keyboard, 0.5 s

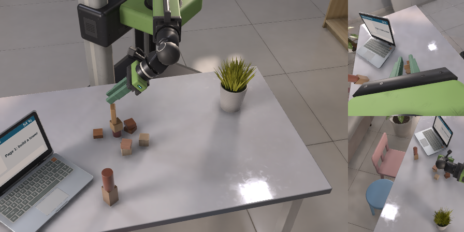R -189 938 1088, -75 66 -7, -10 0 100, 20. Camera 1622, 2 68 73, 100 -3 0

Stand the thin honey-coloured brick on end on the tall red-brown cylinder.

> a3 w1 q1 z51
